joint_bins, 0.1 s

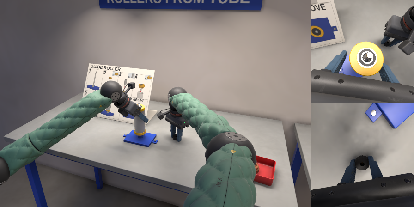R joints 79 -1 -85 41 -101 84 -113, 1008 111 16, 0 0 -100, 43 91 0, 32. L joints 45 36 -32 98 -135 77 12, 936 265 123, 60 -23 -77, -36 -93 0, 78. Torso joints 713. Base. Camera 128 -257 633, 80 43 -42, 48 -88 -1

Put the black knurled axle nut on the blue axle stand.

129 129 128 130 129 130 129 60 128 129 129 131 129 130 129 181 128 128 128 128
